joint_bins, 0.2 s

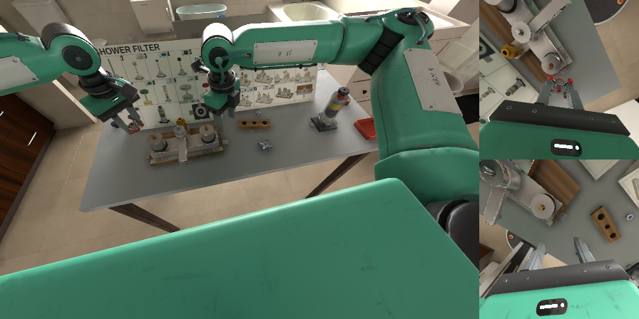R joints 99 29 -92 111 -82 89 35, 503 -64 152, 0 -1 -100, 73 -69 0, 60. L joints 108 48 -102 112 101 -87 106, 534 215 166, 1 0 -100, -68 73 -1, 30. Torso joints 596. Base. Camera 123 -15 523, 52 -13 -85, -24 -97 0

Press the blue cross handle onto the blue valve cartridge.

121 150 126 145 118 126 69 139 126 119 125 127 127 134 139 47 128 128 128 128
